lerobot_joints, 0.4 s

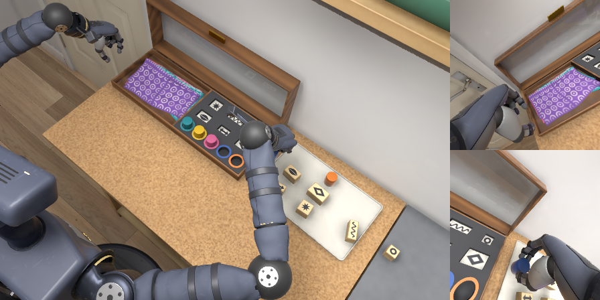R joints 108 52 -91 94 -109 83 -123, 615 -296 110, 0 0 -100, 96 -26 0, 24, tips 15 26 124, 25 64 125, 6 66 125, -10 42 56, -22 41 51. L joints 111 56 -84 93 87 -79 36, 589 273 167, -1 -9 -100, -100 9 0, 19, tips 15 -23 124, 15 -70 126, 6 -43 74, -10 -41 66, -21 -39 60. Torso joints 462. Base. Camera 55 -492 1081, 43 27 -86, 57 -82 2
{"right_j1.pos": 108.4, "right_j2.pos": 52.4, "right_j3.pos": -90.7, "right_j4.pos": 94.1, "right_j5.pos": -108.9, "right_j6.pos": 82.6, "right_j7.pos": -123.2, "right_grip.pos": 25, "right_thumb_x.pos": 14.9, "right_thumb_y.pos": 26.3, "right_thumb_z.pos": 124.4, "right_index_x.pos": 24.9, "right_index_y.pos": 64.0, "right_index_z.pos": 125.5, "right_middle_x.pos": 5.9, "right_middle_y.pos": 66.1, "right_middle_z.pos": 125.3, "right_ring_x.pos": -10.0, "right_ring_y.pos": 42.1, "right_ring_z.pos": 56.3, "right_little_x.pos": -21.8, "right_little_y.pos": 41.2, "right_little_z.pos": 51.0, "left_j1.pos": 111.4, "left_j2.pos": 55.5, "left_j3.pos": -84.3, "left_j4.pos": 92.9, "left_j5.pos": 86.5, "left_j6.pos": -79.2, "left_j7.pos": 35.6, "left_grip.pos": 20, "left_thumb_x.pos": 14.7, "left_thumb_y.pos": -22.9, "left_thumb_z.pos": 124.4, "left_index_x.pos": 15.0, "left_index_y.pos": -70.3, "left_index_z.pos": 125.6, "left_middle_x.pos": 6.2, "left_middle_y.pos": -43.2, "left_middle_z.pos": 74.2, "left_ring_x.pos": -10.2, "left_ring_y.pos": -40.6, "left_ring_z.pos": 66.0, "left_little_x.pos": -21.1, "left_little_y.pos": -39.4, "left_little_z.pos": 59.5, "t1.pos": 462.0, "forward.pos": 0.0, "left.pos": 0.0, "turn_left.pos": 0.0}

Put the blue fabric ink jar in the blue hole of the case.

{"right_j1.pos": 108.8, "right_j2.pos": 46.1, "right_j3.pos": -89.8, "right_j4.pos": 101.8, "right_j5.pos": -109.1, "right_j6.pos": 88.3, "right_j7.pos": -110.4, "right_grip.pos": 10, "right_thumb_x.pos": 16.9, "right_thumb_y.pos": 44.3, "right_thumb_z.pos": 119.3, "right_index_x.pos": 22.1, "right_index_y.pos": 53.7, "right_index_z.pos": 122.1, "right_middle_x.pos": 6.3, "right_middle_y.pos": 57.6, "right_middle_z.pos": 122.2, "right_ring_x.pos": -10.5, "right_ring_y.pos": 41.5, "right_ring_z.pos": 56.9, "right_little_x.pos": -21.1, "right_little_y.pos": 40.4, "right_little_z.pos": 51.6, "left_j1.pos": 111.4, "left_j2.pos": 55.5, "left_j3.pos": -84.3, "left_j4.pos": 92.9, "left_j5.pos": 86.5, "left_j6.pos": -79.2, "left_j7.pos": 35.6, "left_grip.pos": 19, "left_thumb_x.pos": 14.6, "left_thumb_y.pos": -23.6, "left_thumb_z.pos": 124.5, "left_index_x.pos": 14.8, "left_index_y.pos": -70.1, "left_index_z.pos": 125.6, "left_middle_x.pos": 6.1, "left_middle_y.pos": -43.3, "left_middle_z.pos": 74.0, "left_ring_x.pos": -10.3, "left_ring_y.pos": -40.6, "left_ring_z.pos": 66.2, "left_little_x.pos": -21.4, "left_little_y.pos": -39.1, "left_little_z.pos": 59.3, "t1.pos": 462.0, "forward.pos": 0.0, "left.pos": 0.0, "turn_left.pos": 0.0}
